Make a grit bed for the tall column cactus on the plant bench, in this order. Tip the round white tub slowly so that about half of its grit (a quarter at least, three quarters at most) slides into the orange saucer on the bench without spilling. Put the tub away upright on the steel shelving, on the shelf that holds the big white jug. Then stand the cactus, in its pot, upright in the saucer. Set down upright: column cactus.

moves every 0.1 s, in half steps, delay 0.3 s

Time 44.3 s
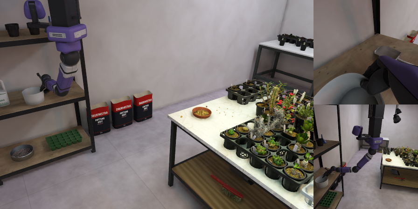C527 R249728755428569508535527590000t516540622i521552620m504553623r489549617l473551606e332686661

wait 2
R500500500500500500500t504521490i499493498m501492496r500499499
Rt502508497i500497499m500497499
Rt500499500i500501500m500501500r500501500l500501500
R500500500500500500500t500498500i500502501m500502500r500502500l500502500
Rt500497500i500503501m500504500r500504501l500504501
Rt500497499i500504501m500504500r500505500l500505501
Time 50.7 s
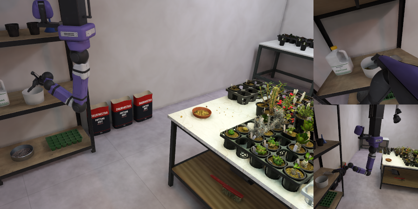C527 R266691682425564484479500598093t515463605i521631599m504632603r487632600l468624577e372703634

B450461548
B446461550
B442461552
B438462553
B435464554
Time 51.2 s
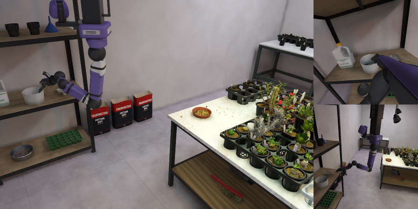C527 R284691679429564472464500593093t515463605i521631599m504632603r487632600l468624577e397703648

R502500499 B434467555
B433470555
B433472554
B433475553
B434480551
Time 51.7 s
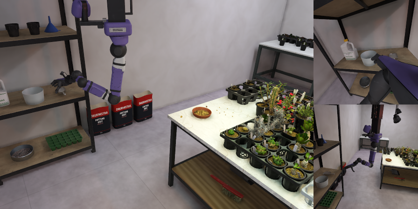C527 R313691675436564459446500584093t515463605i521631599m504632603r487632600l468624577e429703667

B436483549
B440486547
B443489544
B448492541
B452494537
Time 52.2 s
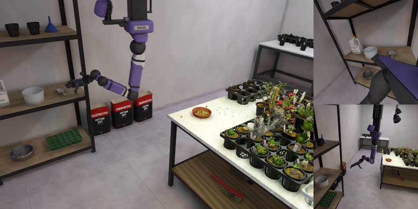C527 R346691670445564447431500572093t515463605i521631599m504632603r487632600l468624577e461703686

B458496533
B463497529
B469498524
B475500520
B482500515
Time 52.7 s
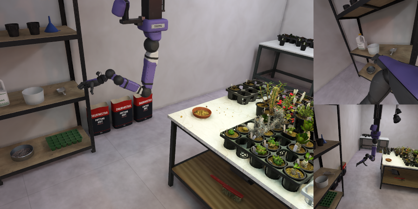C527 R373691667453564439421500561093t515463605i521631599m504632603r487632600l468624577e485703699

B488500510
hold
B497500502
B494500505
B487500510
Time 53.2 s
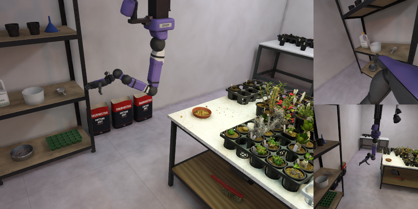C527 R386691666457564436417500556093t515463605i521631599m504632603r487632600l468624577e495703705

B480501515
B474501520
B468501525
B463503529
B457504532
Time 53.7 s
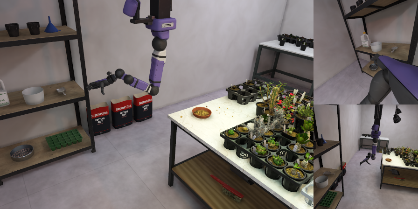C527 R391691665459564435415500553093t515463605i521631599m504632603r487632600l468624577e500703708

B452505536
B447507540
B443510543
B439512546
B436514548
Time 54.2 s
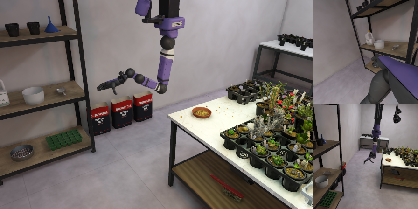C527 R415691664467564431410500543093t515463605i521631599m504632603r487632600l468624577e518703718

B434518550
B432521551
B431524552
B431527553
B432530554
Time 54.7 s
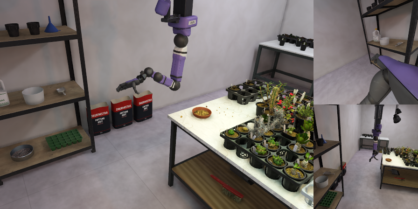C527 R455691664479564426404500527093t515463605i521631599m504632603r487632600l468624577e547703735

B434532553
B437534552
B440536551
B443537550
B446537547
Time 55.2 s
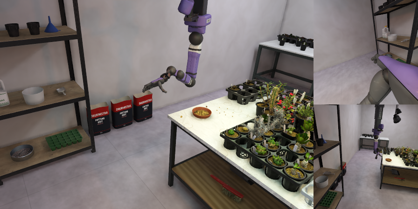C527 R506691667494564424400500508093t515463605i521631599m504632603r487632600l468624577e582703755

B451537545
B456536542
B461534539
B466531535
B471529531
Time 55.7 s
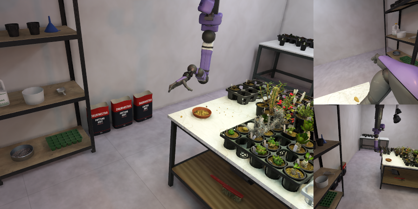C527 R555691674508564424401500490093t515463605i521631599m504632603r487632600l468624577e614703774

B475526527
B479522523
B484517519
B489513514
B493509509
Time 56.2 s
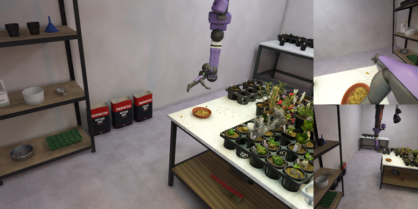C527 R590691680518564425403500477093t515463605i521631599m504632603r487632600l468624577e636703787

hold
hold
hold
hold
hold
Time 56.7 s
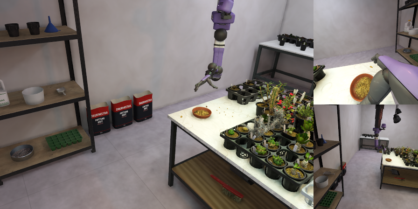C527 R603691683521564426404500473093t515463605i521631599m504632603r487632600l468624577e644703792

hold
R514500491500494500500t500502501i500497503m500497503r500498502l501498503
R532502483499490498500t500509507i500489510m500489510r500489510l503492511
R552502472499482498500t500511509i500488510m500488510r500488510l503491511
R567502462497476499500t500512509i500489509m500489509r500489509l502496505
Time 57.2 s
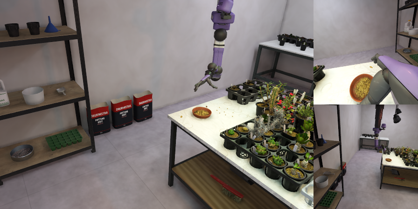C527 R602691682521564426404500473093t515463605i521631599m504632603r487632600l468624577e643703792

R578504456497472497500t500509506i500497501m500498500r500495504l501497503
R590504453497470497500t500499500i500498502m500498502l501498502
R595502449497468497500t500501500i500499501m500499501
R596502448497466497500t501509504i500496502m500497501
R593504449499466496500t501523510i500488505m500492503
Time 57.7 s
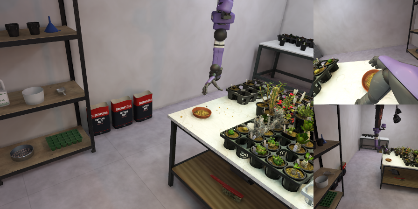C527 R617691674534563430410501457093t515475615i521618610m504620614r487619611l471616587e643704793

R593504449499468496500t500499499i500500501m500499500
R592502448497468497500t500499500i500499501m500500501
R594502447497466497500t500509502i500495502m500497501
R592502448497466497500t500494496i500503498m500502500
R592502448497468497500
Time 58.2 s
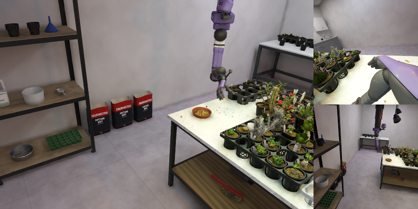C527 R642692661554561442426502433093t515489622i521610614m504614615r487619611l472614589e642702784

R592502448499468496500
R592502448499468496500
R591502446497468497500
R592502448497468497500
R585502452497470497500t501499500
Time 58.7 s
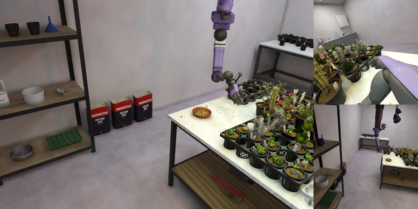C527 R667693648570559459449501414093t514479616i521616611m504618615r487619611l472614589e641697768

R574500456497474499500
R557500468497480499500
R541500478499486498500
R521500488500494500500
hold
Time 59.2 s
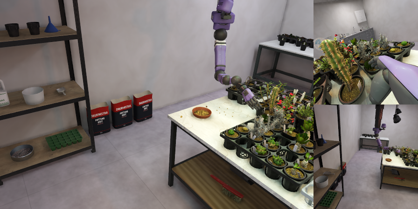C527 R690694636580556479474500403093t515477616i521616611m504618615r487619611l472614589e644687750

R500500500
hold
hold
hold
R516506497
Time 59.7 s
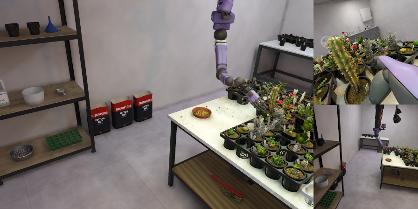C527 R695694633581556484480500402093t515477616i521616611m504618615r487619611l472614589e645683745

R533516493
R554524490
R557532489
R548536492
R532536495
R516538497
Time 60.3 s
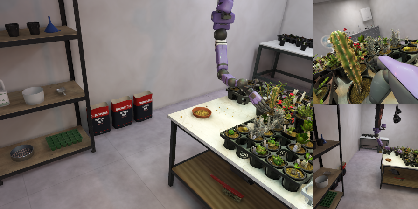C527 R702697631581556484480500402093t515477616i521616611m504618615r487619611l472614589e648683745

R508540497
R504538499
R503532501
R503520501
hold
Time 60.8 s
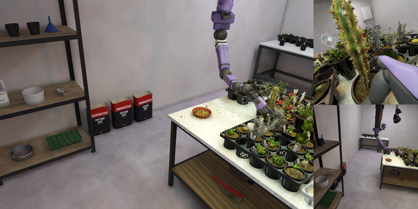C527 R710707630581556484480500402093t515477616i521616611m504618615r487619611l472614589e653682745

hold
hold
Rt500505502i500496503m500495503r500494504l500495504
hold
Rt500505502i500495503m500495503r500494504l500495504
Rt500498499i500501499m500496503r500494503l500495504
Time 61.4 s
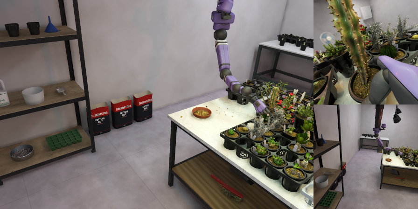C527 R710711630581556484480500402093t515477616i521616611m504618615r487619611l472614589e653683745

Rm500496503r500494503l500495504
Rm500496503r500495503l500495504
Ri500499500m500499500
Rt500514505i499493503m500496500r500501500l500499500
Rt501530508i499486505m500492501r500501499
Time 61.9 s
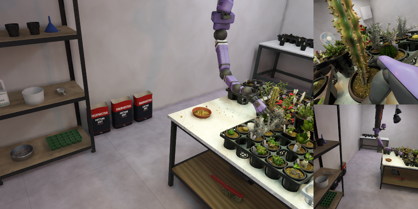C527 R710711630581556484480500402093t515477616i522615612m504611620r487609617l472605596e653683745

Rt502541507i499481506m500488502r500499500
Rt502533505i499481506m500488502r500497501
Rt501530503i499477507m501486503r500495502l500498501
R500500500t501528502i498475507
Rr500496502
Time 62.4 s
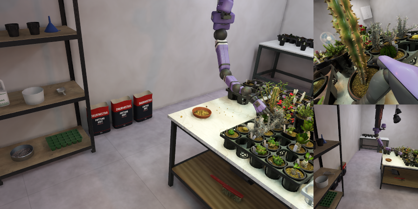C527 R710711630581556484480500402093t516492621i522612613m503605621r487608618l472604597e653683745

hold
Rr500497501
hold
R500492500
R496476499
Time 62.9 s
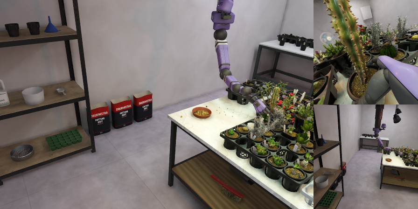C527 R710711630581556483480500402093t516494621i523611614m503603622r487603620l472601598e653683745

R492458501t499527501i496475506m503488501r501496501
R486440503
R480432509
R472428516
R467428522
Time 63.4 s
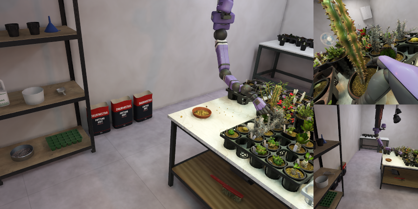C527 R709706631581556484480500402093t516496622i523612614m502604622r487603620l472601598e652683745

R465430527t498525500m505486502
R467438526
R473456520
R483474512t497525500i496474506m505485502r502493502
hold
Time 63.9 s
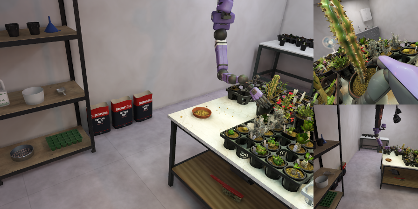C527 R701688637581556483480500402093t516497622i523612614m502605622r487604620l472601598e648684747

R497494499
Rt498524500i495474506r501492502
hold
hold
hold
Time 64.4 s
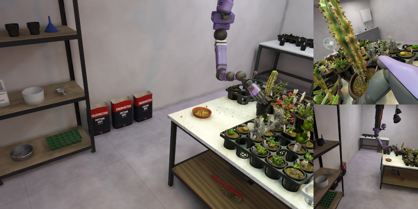C527 R698684639581556483480500402093t515497622i523612614m502605622r487605620l472601598e646685747

hold
Ri495473506m506484502
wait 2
R482498504500506500500
R461500509497514499500
R434506518497524499500
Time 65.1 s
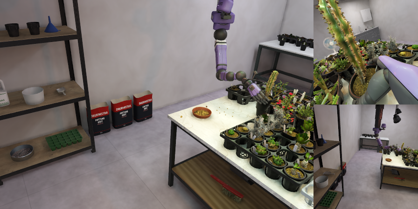C527 R698684639581556484480500402093t515497622i523612614m502605622r487604620l472601598e645684747

R415508523497530499500i494473506m506483502r501491503
R401506525495536498500
R395506525495538498500
R395508527496538499500t499524500i494473506r502488503
R395508525496540499500
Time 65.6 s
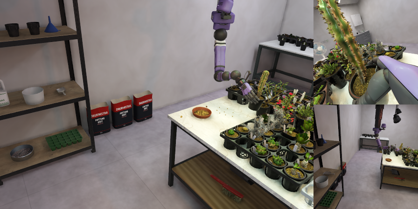C527 R682685642577555468462499408093t515496622i522612614m502605622r487604620l472601598e643691756

R395508525495540498500
R395508525497540497500
R393508526496540499500
R394508523496540499500
R395510525496540499500i493473506m507484502r502487503
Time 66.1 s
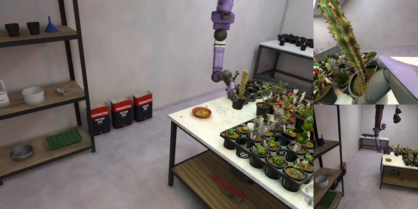C527 R654688649562551440432497427093t516496622i522612614m502605622r487604620l472601598e643699774

R394508523495540498500
R394508523496540499500
R396508523497540499500
R403514520497534499500
R411520518497528499500
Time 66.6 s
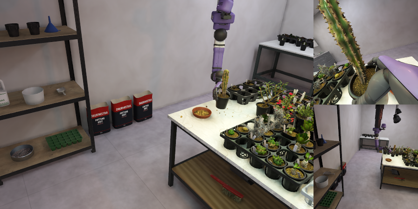C527 R625690655538547420410497456093t516496622i522612614m503605622r487604620l472601598e643702785

R424528518498520501500
R437532515498514501500
R455532511
R468526507
R482514502t497524500m508483502r502489503
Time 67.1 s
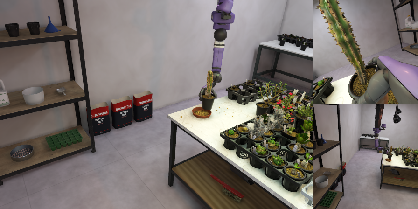C527 R601696661517545412402497480093t516496622i522612614m503605622r487604620l472601598e642703786

hold
hold
hold
hold
hold
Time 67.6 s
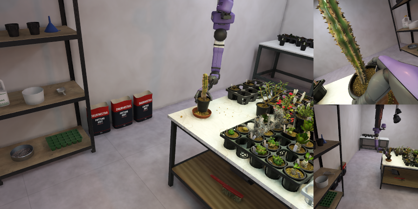C527 R595701662515545412402497481093t516496622i522612614m503605622r487604620l472601598e641703788

R499496498
R497496499
R497496499
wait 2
R500500500
R500504500
R499508503
R499510503
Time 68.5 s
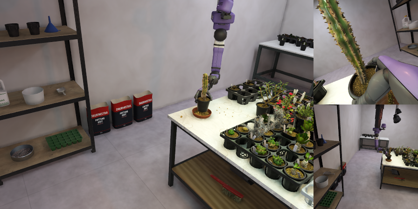C527 R595701662515545412402497482093t516496622i522612614m503605622r487604620l472601598e641703788

R499510503
R501508502
R500508500
R500510500
R498510501
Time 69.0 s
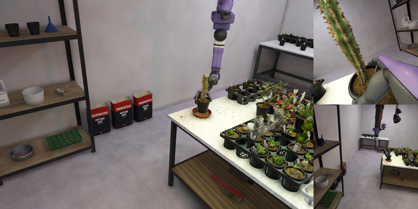C527 R594703662515545412402497482093t516496622i522612614m503605622r487604620l472601598e642703789

R498510501
R500510500
R500510500
R500496500
hold
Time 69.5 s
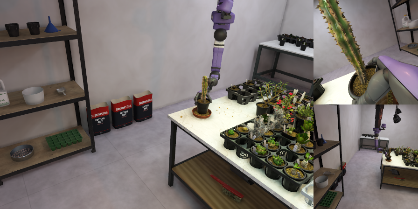C527 R594706662515544412402497482093t516496622i522612614m503605622r487604620l472601598e642703790

hold
hold
hold
hold
R497500499497486499500
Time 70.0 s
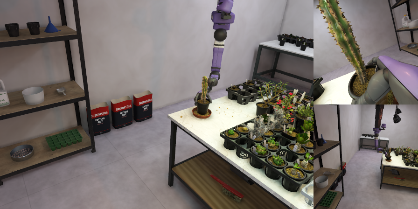C527 R594706662515545412402497482093t517496622i522612614m503605622r487604620l472601598e642703790

R496504499497474499500t496525500i492472506
R492508503500468500500
R497510503500470500500
R501510502500494500500
R503512501502518499500
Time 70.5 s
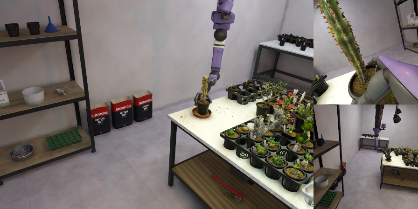C527 R594707662523544413404497473093t517496622i522612614m503605622r487604620l472601598e641703791

R509514501502530499500
R504516501500534500500
R505516502502534499500
R507516502502534499500
R506516500502534499500
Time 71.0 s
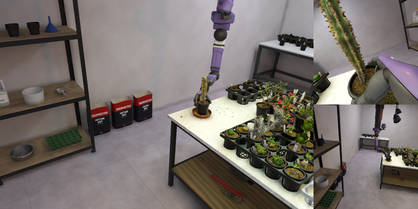C527 R594708662523543413404496473093t518496622i522613614m504605622r488604620l472601598e641703791

R505516502502530499500
R503516503504508499500
R499516504503482497500
R496516508501470497500t492525500i492472506m507485502r501490503
R498514507501470497500
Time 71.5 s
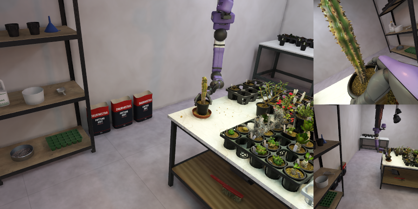C527 R594709662497542410400496502093t519496622i522613614m504605622r488603620l472601598e644702785

R503514503501480497500
hold
R503514503502498499500
Rt490526500i493471506r501489503
hold
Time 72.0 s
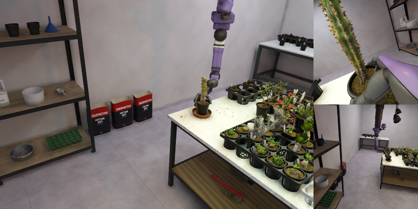C527 R594709662514543411402496483093t520496622i522613614m504604622r488604620l472601598e642703790

hold
hold
hold
Rt489526500
hold
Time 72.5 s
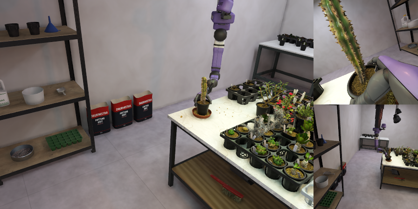C527 R594709662514543411402496482093t520496622i523612614m505604622r489604620l472601598e642703791

R503512503t495514501i497486504m502493501r500495501
R503504503t501500500i500501500m500501500r500501500
R501500502t500499500i500502499m500501500r500502499l500502499
Rt500497500i499502498m501502500r500502499l500503498
Rt499496500i499502497m501502499r500504498l500504497
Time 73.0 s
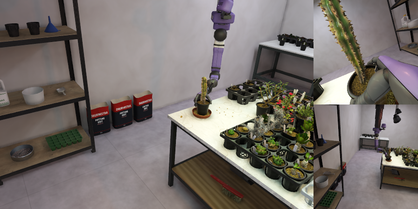C527 R594709662514543411402496482093t520495622i523612614m505605622r489604620l472601598e642703791

Rt498491497i498507494m501507496r500506496l500507495
R499500503t498482492i497513488m500514490r500515490l499513489
R496498506t496482491i498513489m500512491r499511492l499510491
R494498508t498488493i499505495m500508493r499508494
R494498508t497496497i500498502m500503498r499504496l500502498
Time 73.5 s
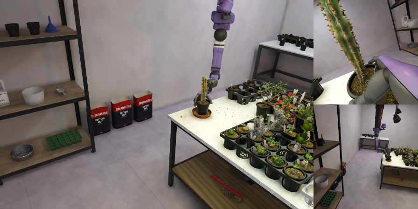C527 R594709662515544411402497482093t520489621i523618610m504610621r489610618l471606595e642703791

R496498508t497501499i500494505r500502498
Rt497501499i500493506r500500499
Rt499500499
Rt500500501
Rt500500501i500499501
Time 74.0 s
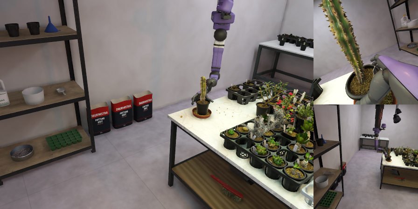C527 R593708664515544411402497482093t516472613i521625603m504622612r488623609l471617586e642703792

hold
hold
R500502500
R501502502
hold
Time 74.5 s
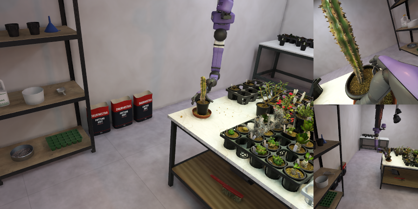C527 R593708664515544411402497482093t515472613i521621608m504623612r488622609l471617586e642703792

hold
hold
R499494515
R496486531
R491476547504500499500
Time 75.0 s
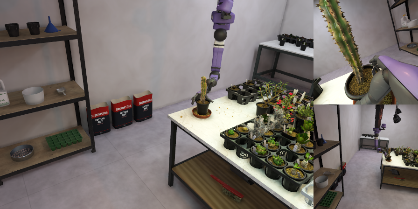C527 R593708664515544411402497482093t515472613i521620608m504623612r488622609l471617586e642704792

R489466554508500499500
R490450558515500501500
R490440563520502502500
R490440556520502502500
R490444550520502502500
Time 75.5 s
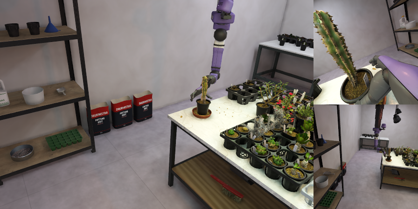C527 R592703673515546412402497482093t515472613i521620608m504622612r488622609l471617586e644704798

R490450539517502501500
R494464525513500500500
R495476516511500501500
R498484513508500499500
R502492506
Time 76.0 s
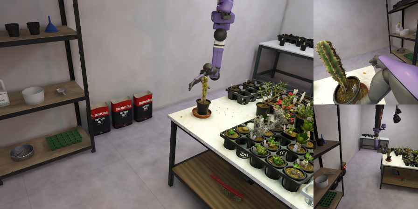C527 R589689688512560421401499484093t515472613i521620608m504622612r488622609l471617586e643704796

hold
hold
R499502498
hold
hold
